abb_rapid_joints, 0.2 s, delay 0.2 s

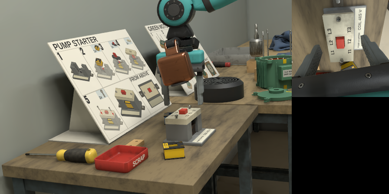R joints 0 6 104 0 70 -87, 698 -5 857, 0 0 -100, -100 6 0, 74. Camera 544 1021 1090, 23 -95 -21, -97 -22 -9
MoveAbsJ [0.4,5.7,104.2,-0.2,69.9,-86.6], vmax, fine, tool0;
g_MoveTo 73.8;

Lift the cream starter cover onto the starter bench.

MoveAbsJ [0.0,6.5,106.5,0.1,66.7,-77.2], vmax, fine, tool0;
